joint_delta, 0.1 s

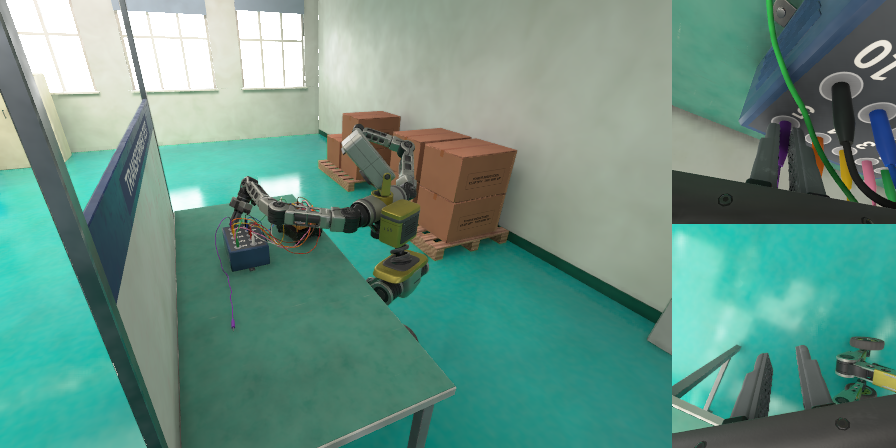R joints 139 47 -117 83 108 -109 -76, 450 -337 262, 5 -20 -98, -97 -26 0, 24. L joints 100 49 -92 64 59 -105 98, 538 494 123, 0 56 -83, -100 0 0, 10. Torso joints 269. Base. Camera -777 1205 858, 60 -66 -46, -73 -68 2

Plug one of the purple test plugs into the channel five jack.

R500501500501500501501500 L500500501499500499499514 B500500500
